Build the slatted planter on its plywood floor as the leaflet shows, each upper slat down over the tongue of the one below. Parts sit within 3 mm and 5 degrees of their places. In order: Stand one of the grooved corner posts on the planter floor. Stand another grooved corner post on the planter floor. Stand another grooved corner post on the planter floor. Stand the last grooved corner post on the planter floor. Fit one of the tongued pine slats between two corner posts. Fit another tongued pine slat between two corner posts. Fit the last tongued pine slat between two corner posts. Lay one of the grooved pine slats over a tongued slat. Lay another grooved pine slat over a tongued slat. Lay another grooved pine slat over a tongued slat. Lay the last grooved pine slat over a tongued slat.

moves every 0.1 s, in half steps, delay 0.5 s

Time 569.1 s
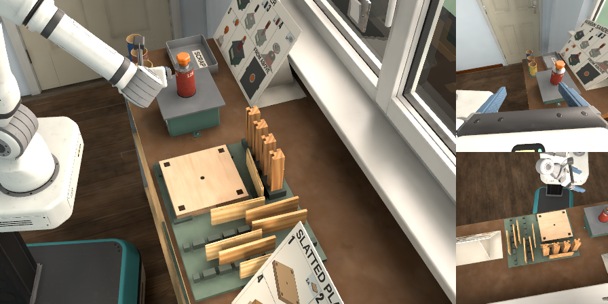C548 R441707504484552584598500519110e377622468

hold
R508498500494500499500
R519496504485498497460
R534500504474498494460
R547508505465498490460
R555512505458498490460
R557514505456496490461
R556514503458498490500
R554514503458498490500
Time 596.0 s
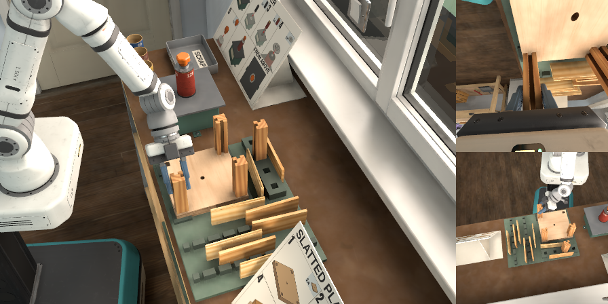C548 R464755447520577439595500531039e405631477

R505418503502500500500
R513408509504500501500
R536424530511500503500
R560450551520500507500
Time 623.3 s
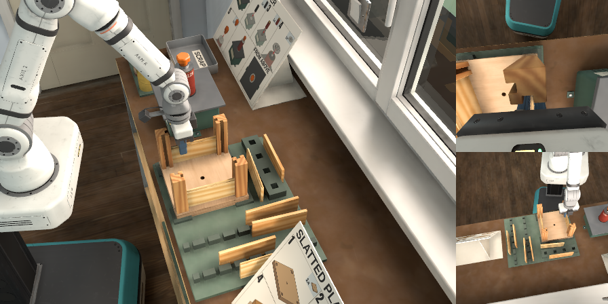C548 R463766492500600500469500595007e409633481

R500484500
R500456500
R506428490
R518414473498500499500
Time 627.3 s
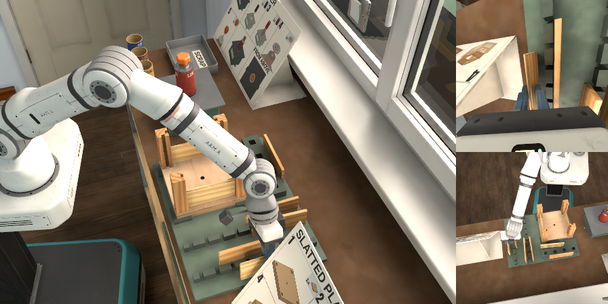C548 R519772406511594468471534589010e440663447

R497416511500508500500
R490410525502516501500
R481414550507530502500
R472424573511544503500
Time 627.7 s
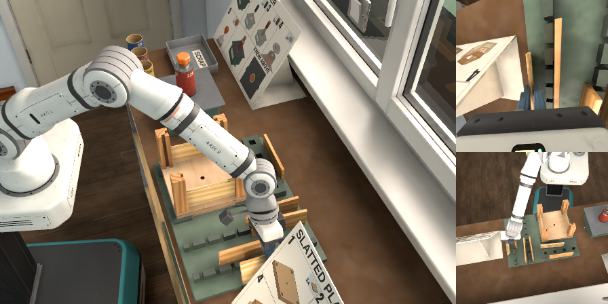C548 R519772406511594468471534589007e440663447

R468436590513552503500
R467444594513556501500
R466448597514558499500
R466452599514560499500
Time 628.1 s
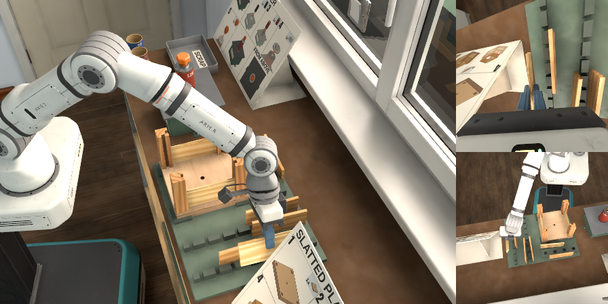C548 R517755410508594468478533592007e435656450

R468454598514560497500
R471456600513558495500
R469458600513558495500
R469460600513560493500
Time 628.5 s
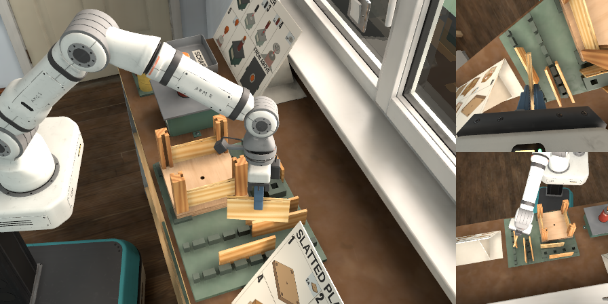C548 R511741428497597475514525596007e430649458

R471466600510560491500
R471470600510560491500
R472482597510558489500
R475496591508554490500
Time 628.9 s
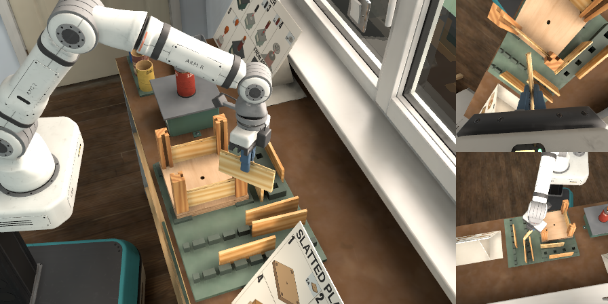C548 R505732449493599487553515583007e423643464

R481516564504540493500
R490530535503522495500
R497530513501510498500
R499518504
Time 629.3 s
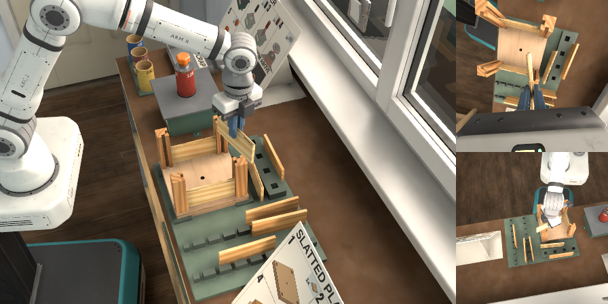C548 R499725470496600496584506554007e415636471

R500508500
R500506500
R500504500
R500504500
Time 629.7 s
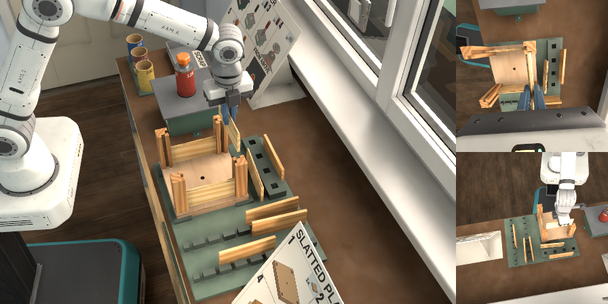C548 R496729481500600500595500531007e410634475

hold
hold
hold
R500508498
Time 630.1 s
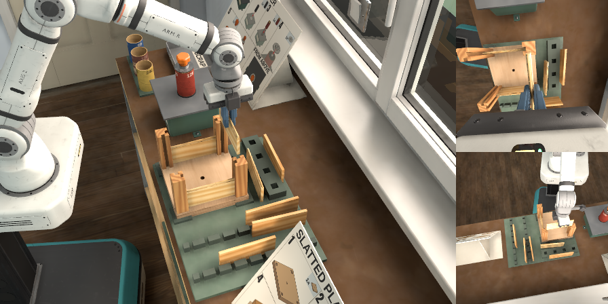C548 R496731482500600500595500531007e411634475

R500518498
R500524498
R500522500
R500512500
R500504500
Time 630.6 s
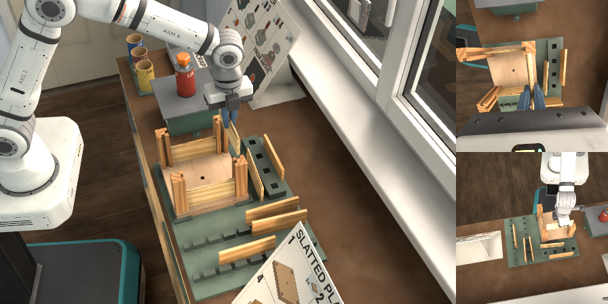C548 R496731481500600500595500531007e411634475

hold
hold
R500524500
R498550500
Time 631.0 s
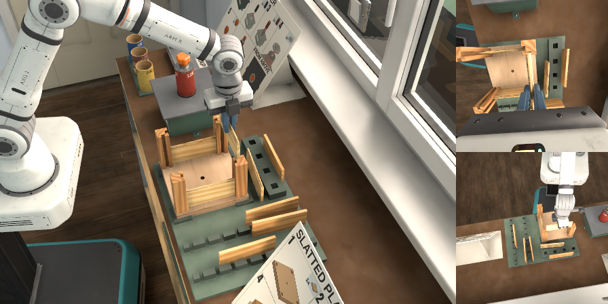C548 R496736481500600500595500531007e413635475

R498568500
R500570500
R500574498
R500574498
R498566500
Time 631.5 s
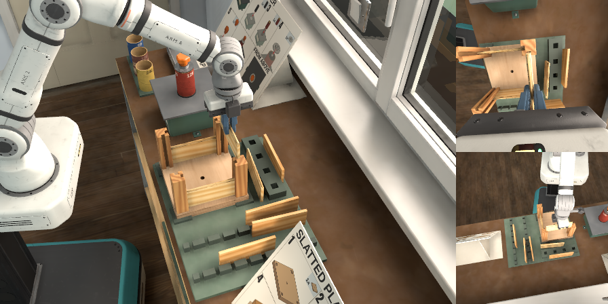C548 R496738481500600500595500531007e414636475

R498554500
R498540500
R498530499
R498516500
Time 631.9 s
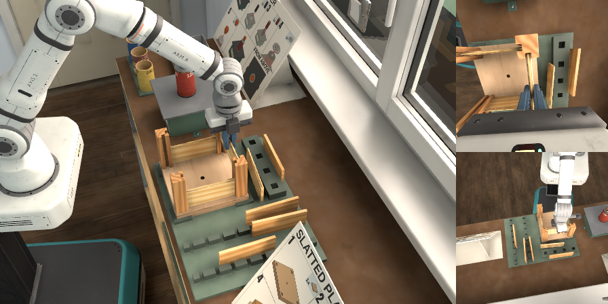C548 R496753481500600500595500531007e420640476

hold
R500510500500500502500
hold
hold
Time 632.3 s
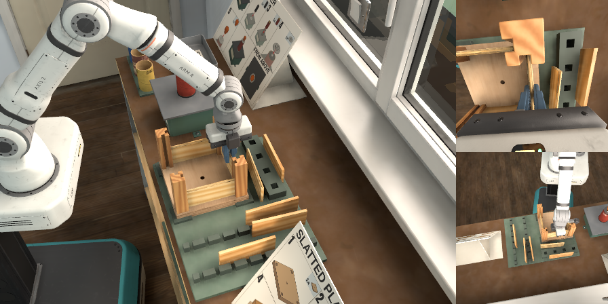C548 R496765481500600500595500531007e426645476

R498510499500500500517
hold
hold
R500510500500500502500
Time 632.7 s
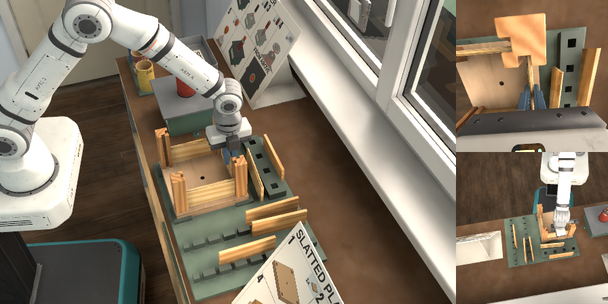C548 R496766481501600500595500531007e427645476

hold
hold
R500492500
R500468500
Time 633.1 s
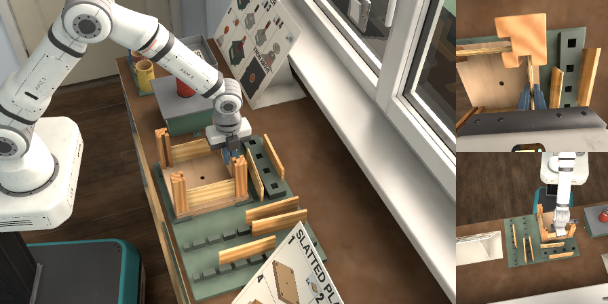C548 R495766481501600500595499531012e427645476

R502442500
R519426495500502500500
R545430491500506500500
R570468485500510500500
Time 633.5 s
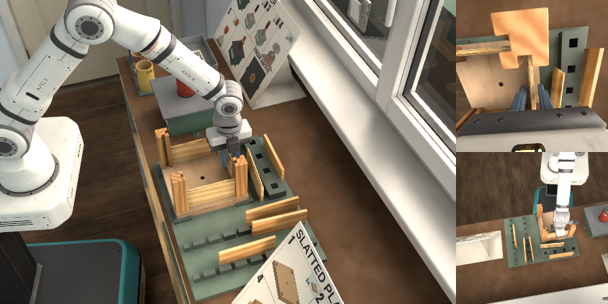C548 R496767481500600500595500531024e427646476

R580512483500512500500
R559540488
R528544495500504500500
R506526499
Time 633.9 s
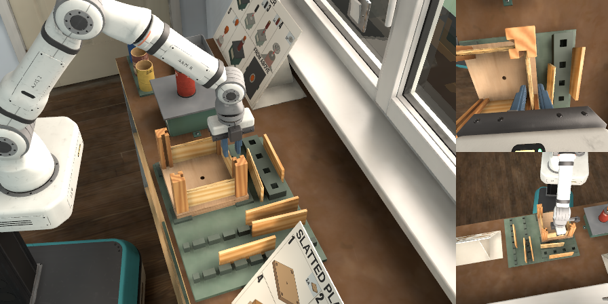C548 R498755481500600500595500530024e423642476

hold
R500502500
hold
R498502500
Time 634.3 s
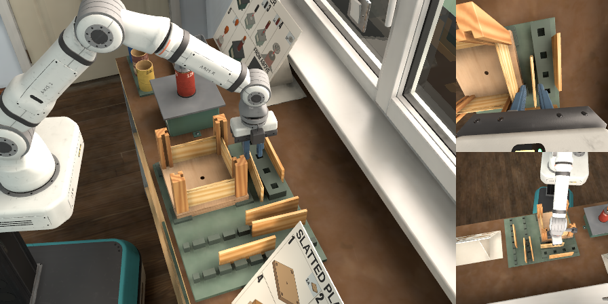C548 R512758478500600500597500524024e432650475

R500516502
R502532501
R502544501500498500500
R500544500
R498538500
